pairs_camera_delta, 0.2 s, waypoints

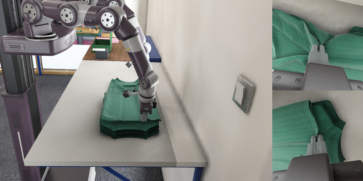R 36 127 1064, -6 76 65, 3 65 -76, 2. L 34 -41 1397, -5 86 50, 4 51 -86, 3. Base. Camera 632, 5 -91 -41

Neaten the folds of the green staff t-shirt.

R: grip=+1 | L: position x=+1 y=+7 z=-3 grip=+1 | base forward=+0 left=+0 turn_left=+0.0
